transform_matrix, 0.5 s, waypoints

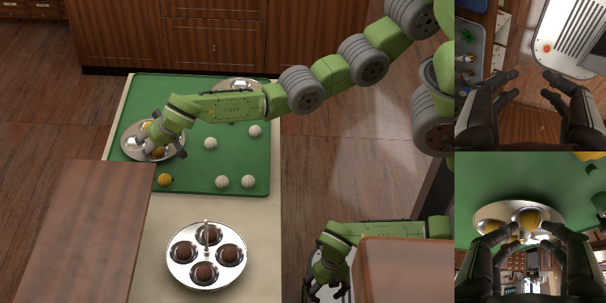R 719 -37 864, 43 -38 -82, 67 75 0, 36, tips 18 -26 147, 18 26 147, -18 26 147, -18 -26 147. L 213 188 560, 0 0 -100, -94 -34 0, 39, tips 18 27 147, 18 -27 147, -18 -27 147, -18 27 147. Base. Camera 397 997 1889, 8 -70 -71, -99 -12 1
right matrix: -0.611 0.667 0.427 0.719 0.545 0.745 -0.384 -0.037 -0.575 -0.002 -0.818 0.864; gripper: 0.036; thumb: 0.018 -0.026 0.147; index: 0.018 0.026 0.147; middle: -0.018 0.026 0.147; ring: -0.018 -0.026 0.147
left matrix: 0.338 -0.941 -0.001 0.213 -0.941 -0.338 -0.001 0.188 0.001 0.001 -1.000 0.560; gripper: 0.039; thumb: 0.018 0.027 0.147; index: 0.018 -0.027 0.147; middle: -0.018 -0.027 0.147; ring: -0.018 0.027 0.147
base: 0.000 0.000 0.000

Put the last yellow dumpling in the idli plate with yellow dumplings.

right matrix: -0.660 0.591 0.464 0.711 0.483 0.807 -0.340 -0.015 -0.575 0.000 -0.818 0.909; gripper: 0.042; thumb: 0.018 -0.029 0.147; index: 0.018 0.029 0.147; middle: -0.018 0.028 0.147; ring: -0.018 -0.028 0.147
left matrix: 0.338 -0.941 -0.001 0.213 -0.941 -0.338 -0.002 0.188 0.001 0.002 -1.000 0.560; thumb: 0.018 0.028 0.147; index: 0.018 -0.028 0.147; middle: -0.018 -0.028 0.147; ring: -0.018 0.028 0.147
